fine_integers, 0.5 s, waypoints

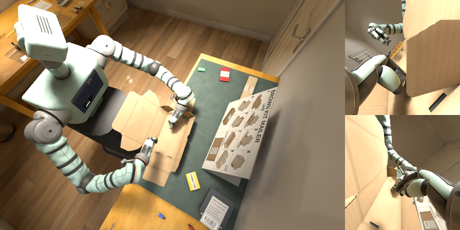R 453 -97 954, 5 45 -89, 6 89 45, 0, tips 12 45 102, 21 40 101, 3 42 105. L 491 40 864, -5 -35 -94, 14 93 -35, 0, tips 18 -37 68, 15 -39 104, 5 -37 63. Base. Camera 668 -246 1734, -21 37 -91, 94 35 -7
45272,-9681,95391,1004,30240,7207,0,1215,4541,10197,2113,3989,10119,273,4241,10482,49102,4025,86355,-2227,-30597,5569,0,1808,-3710,6752,1486,-3893,10410,512,-3661,6271,0,0,0

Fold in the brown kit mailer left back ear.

39231,-19658,93424,2574,29593,8688,0,972,3790,10483,2046,4060,10123,289,4392,10614,49188,4107,85388,-2207,-30632,5418,0,1835,-3742,6791,1362,-4121,10460,565,-3661,6248,10,-21,5
